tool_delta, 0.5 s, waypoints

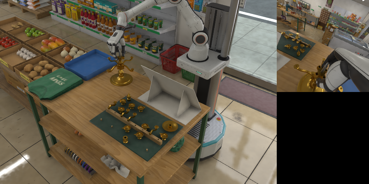R -151 1010 1767, 16 97 -18, -68 -3 -74, 26, tips 21 34 177, 21 100 178, 9 61 100, -14 57 88, -31 56 80. Base. Camera 2041, -1 61 79, 100 1 0

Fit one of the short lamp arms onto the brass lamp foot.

R526510448500500503501t500500500i500500500m500500506r500500506l501499505 B500500500
